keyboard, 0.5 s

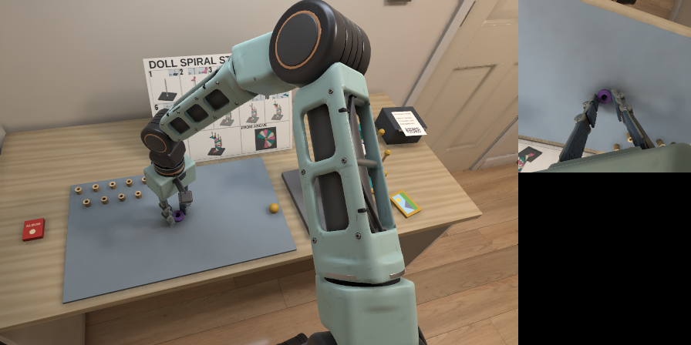R -135 733 455, 0 100 0, -68 -1 -73, 31. Base. Camera 770, 8 77 63, 99 -10 0

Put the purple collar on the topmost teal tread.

> d52 r90 w14 e2 x5
